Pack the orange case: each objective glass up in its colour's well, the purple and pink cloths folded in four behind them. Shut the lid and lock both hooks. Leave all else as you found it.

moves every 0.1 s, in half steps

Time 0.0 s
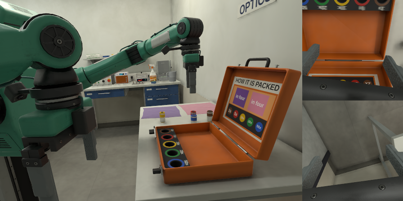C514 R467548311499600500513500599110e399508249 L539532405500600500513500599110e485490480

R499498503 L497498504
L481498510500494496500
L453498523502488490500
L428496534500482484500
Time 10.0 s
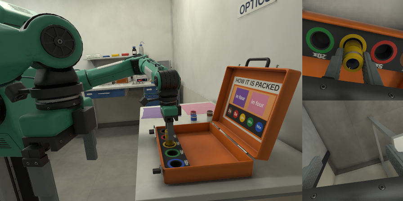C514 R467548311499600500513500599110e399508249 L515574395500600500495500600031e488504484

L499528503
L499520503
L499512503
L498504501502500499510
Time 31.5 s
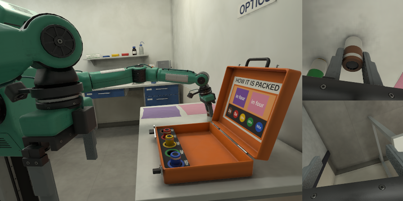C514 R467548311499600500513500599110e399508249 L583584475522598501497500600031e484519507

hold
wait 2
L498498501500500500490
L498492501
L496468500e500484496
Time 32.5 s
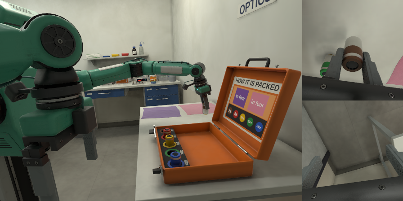C514 R467548311499600500513500599110e399508249 L573570470522598501497500600031e480510513

L414466444499500503500
L413476440
L413480438e486480516
L410484437e490478510
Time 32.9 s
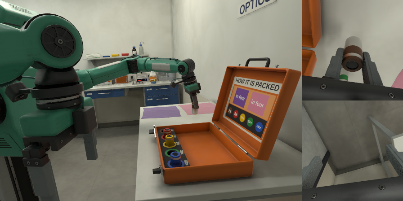C514 R467548311499600500513500599110e399508249 L555565457521598501497500600031e475504520

L409486435e493482504
L411488439e496484500
L411490439e498486496
L411488439e502484490
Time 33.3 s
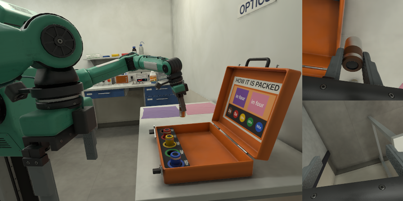C514 R467548311499600500513500599110e399508249 L536563444521598501497500600031e473500521

L409490440e504486486
L406488439e506484481
L411490443e508486477
L424492450e508486477
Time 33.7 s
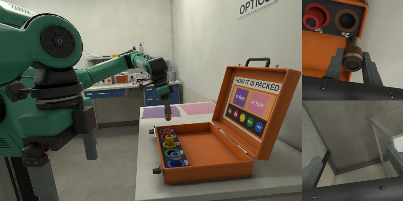C514 R467548311499600500513500599110e399508249 L517561431521598501497500600031e474496518

L442494463e508488480
L465496480
L486496494
hold
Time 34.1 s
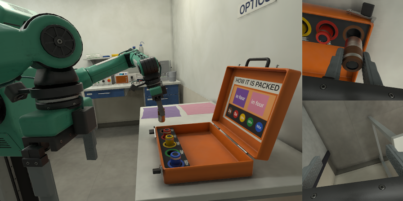C514 R467548311499600500513500599110e399508249 L511561427521598501497500600031e475495516

hold
L510520502
L519542501
L516548500
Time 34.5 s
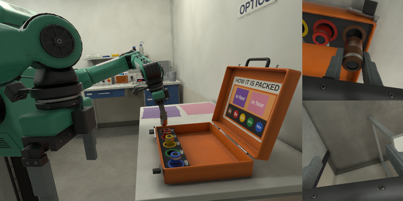C514 R467548311499600500513500599110e399508249 L514567427520598501497500600031e476497515

L507546501
L501540502e508516494
L498534501
L496530502
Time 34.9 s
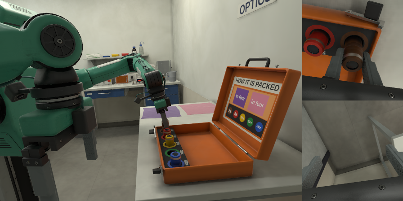C514 R467548311499600500513500599110e399508249 L515576427521598501497500600031e478501514

L498528501
L499518503
L498508501500498500510
L498502501500498500509
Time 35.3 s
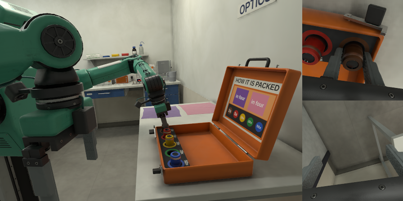C514 R467548311499600500513500599110e399508249 L515580427521598501497500600034e479504514

hold
hold
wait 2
L494468501
L495436503499502498512
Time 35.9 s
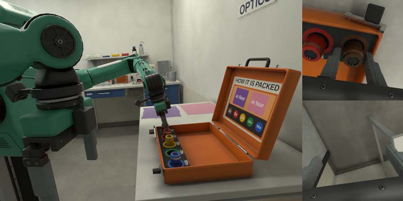C514 R467548311499600500513500599110e399508249 L515575427521598501497500600040e478503514

L512422514e484466513
L533432528499504498500e483474518
L560454541498508496500e486494521
L580476548497512495500e491510521
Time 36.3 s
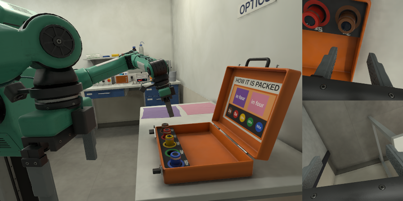C514 R467548311499600500513500599110e399508249 L524563433523597499502501600052e475498518

L591492551498514492500e494518519
L593498550496518488500e494520519
L592502549495522487500e497522515
L590504550497522486500e499528514
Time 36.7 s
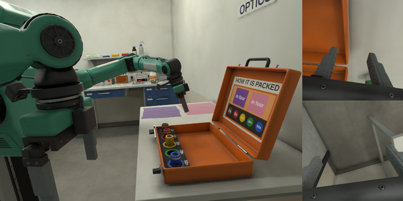C514 R467548311499600500513500599110e399508249 L544563444529595492516503599052e473502523

L592508549496524484500e499528512
L592508544496526484500e503528505
L594508541496526484500e511532494
L595510538494526485500e514534488
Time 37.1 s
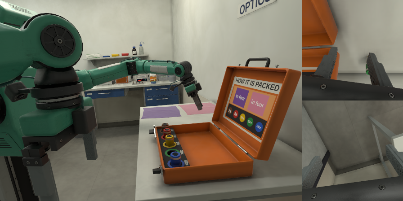C514 R467548311499600500513500599110e399508249 L565565453537591483535503594052e473508524

L594510536493526483500e515538485
L594508536495526482500e519536476
L591510535496526484500e526536464
L588508530494524485500
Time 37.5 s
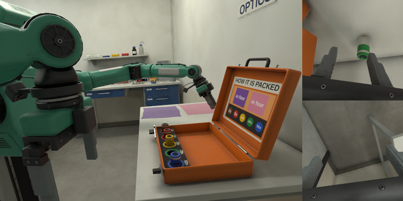C514 R467548311499600500513500599110e399508249 L585568461542586472553502585052e477515519

L576508523495522487500
L560506518498518488500
L532502508498510492500
L510498502
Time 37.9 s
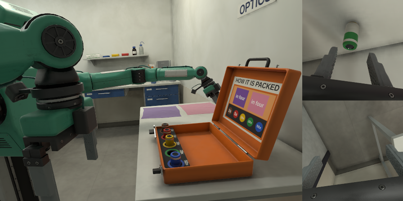C514 R467548311499600500513500599110e399508249 L596569465544583465562500579052e482521511

hold
hold
hold
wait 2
L496498497
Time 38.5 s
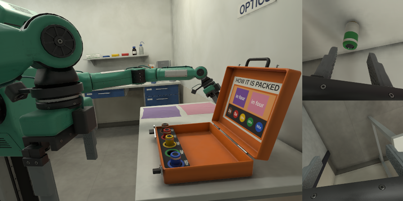C514 R467548311499600500513500599110e399508249 L596569465544583465561500579052e482522511

hold
hold
hold
L506520490
L514540479
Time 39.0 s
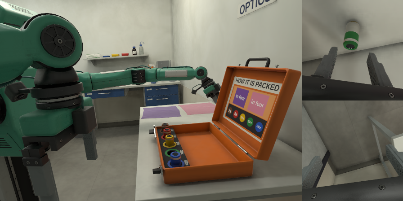C514 R467548311499600500513500599110e399508249 L597571464544583465561500579052e483522510

L517548477
L516542483
L514536488
L512534489
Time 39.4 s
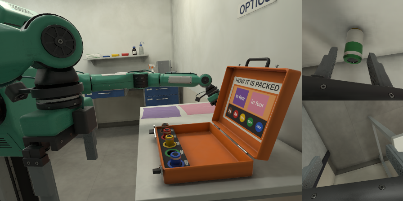C514 R467548311499600500512500599110e399508249 L601581459544583465562501579052e486528501

L508518494502498499500
hold
hold
L496496502500500500471
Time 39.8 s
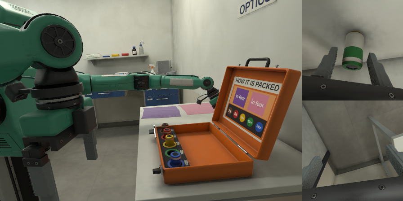C514 R467548311499600500512500599110e399508249 L602584458544583466561500579052e487530498

hold
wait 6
L496498502
hold
hold
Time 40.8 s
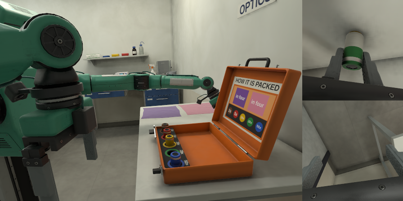C514 R467548311499600500513500599110e399508249 L602583458544583466561500579031e487530498

L491468505e498482505
Re505498502 L481440508e491464530
Re505500502 L456422503499494498500e478452561
L430428496500488500500e466452581
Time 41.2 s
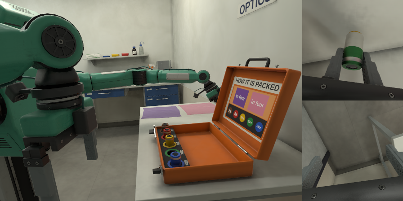C514 R467548311499600500512500599110e399508249 L596572459546583468558499581031e484523507

L413438485500488500500e461450580
L406452473498488501500e462456565
L405464462498490501500e469462548
L408470454498490501500
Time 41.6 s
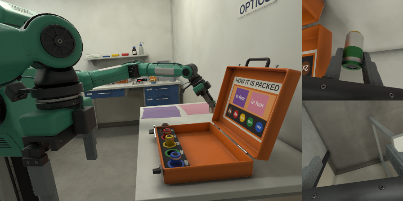C514 R467548311499600500513500599110e399508249 L577563452549583472551499586031e475513522

L410476446500488500500
L413478440500488500500
L417480433500488500500
L419484430498486501500e505470484
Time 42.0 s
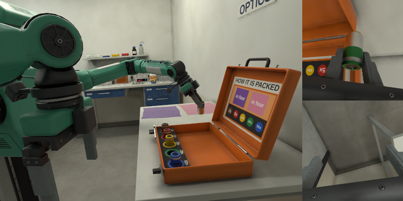C514 R467548311499600500513500599110e399508249 L559559439551582476542499591031e472507525

L425486427498486501500
L427490426501486502500
L427492423501484502500
L431494421500484500500
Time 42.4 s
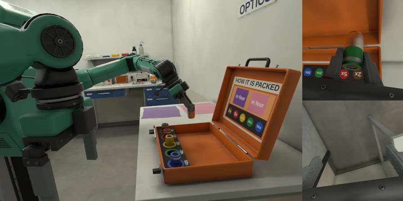C514 R467548311499600500513500599110e399508249 L543557422553583483532500595031e476501518

L431496421500484500500e526480438
L431498421500484500500e527476427
L433500420499482498500e526478421
L431502421500482500500e526484413
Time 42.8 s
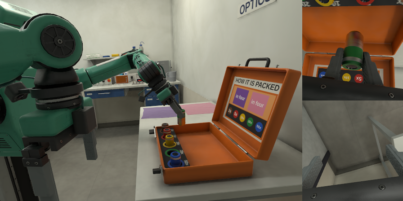C514 R467548311499600500513500599110e399508249 L529558405555583490519500598031e481496503

L432504423500482500500e524488408
L432504423498480501500e520490406
L430506424498480501500e515494401
L432508427500482500500e511496401
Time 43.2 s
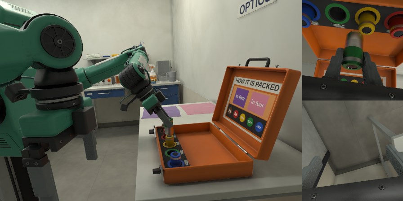C514 R467548311499600500513500599110e399508249 L515560388556583498504500600031e486494483

L440508439499484498500e507498410
L452504453499488498500
L472502474500492500500
hold
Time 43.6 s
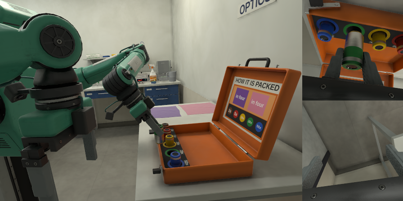C514 R467548311499600500513500599110e399508249 L507561379556583502496500600031e486493468

hold
hold
hold
hold
L522508502
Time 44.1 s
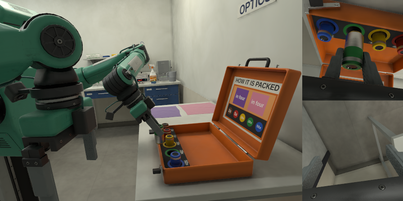C514 R467548311499600500513500599110e399508249 L507561379556583502496500600031e487493468

L547522502
L552534504
L540538503
L522540502e505524497
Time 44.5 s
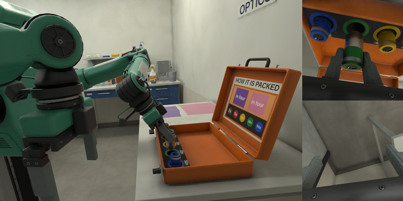C514 R467548311499600500513500599110e399508249 L516567379556583503496500600031e488499468

L505540502e504520495
L496538502e505522493
L496534502e505522497
L500526500e503518494
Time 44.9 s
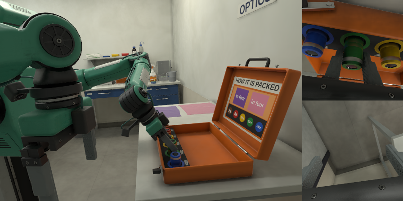C514 R467548311499600500513500599110e399508249 L517577379556583502496500600031e489504467

L501512502500500500510
L499502503497500499509
L498500501
hold
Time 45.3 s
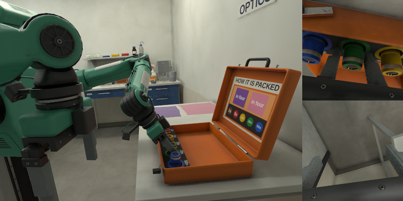C514 R467548311499600500513500599110e399508249 L518579379556583502496501600040e489505467

hold
hold
R504504529500516500460 L490468503
R513508559500534500460 L480438506503504501512
R520512580500548500460 L463430511506516503500e490454519
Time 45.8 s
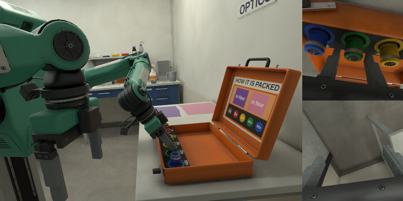C514 R468549317499600500525500597089e404506251 L516573379556583502497500600050e489501468

R522514592500556500463 L441440518511532508500e487452532
R523516599500560500500 L425460533513544511500
R524518600502562499500e588472551 L417480549516552514500
R526518600502562499500e584470555 L425494567517556516500
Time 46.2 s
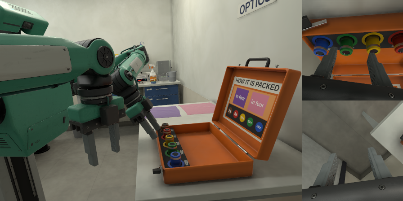C514 R473553337499600500564501577052e422500260 L501564386549587494528491596052e486493479

R525516598501560497500e582470561 L437496581517556516500
R525516598502560499500 L454496592517556516500
R524516600502560499500 L469494600517556516500
R523518599500560500500 L487496602517554516500
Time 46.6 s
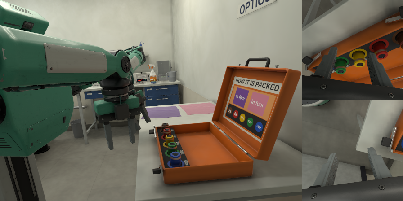C514 R479557358499600500591501542052e439495274 L491563404535593487565485574052e481493502

R525516598500560500500e570480581 L499494605517556516500e455516612
R524516596502560499500e565480583 L508494604517556516500e449516604
R524516592501558497500 L513494602517554516500e452520589
R520514576501548497500 L519494596517554516500e457520573
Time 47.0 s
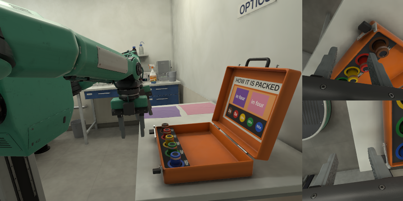C514 R484561379500600499600500498052e454491293 L492562427519597488591487539052e470497525

R513510554502536499500 L523496590516556514500
R506504528502522499500 L524498583518558513500
L521502573518556513500
L517502557516548512500
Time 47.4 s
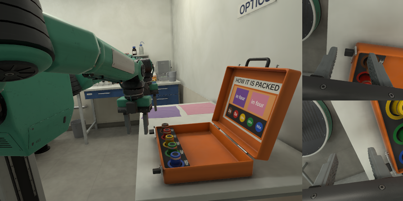C514 R486563387500600499598500480052e458490300 L497562443506600494600494502052e463501535

L511502537512536510500
L505500518507520505500
R497498499
hold
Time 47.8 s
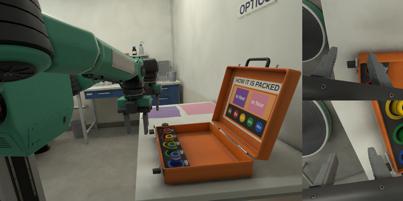C514 R486563387500600500598500480052e458490300 L499562451499600500598501480052e463502536

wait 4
R496496497 L498500496
hold
hold
hold
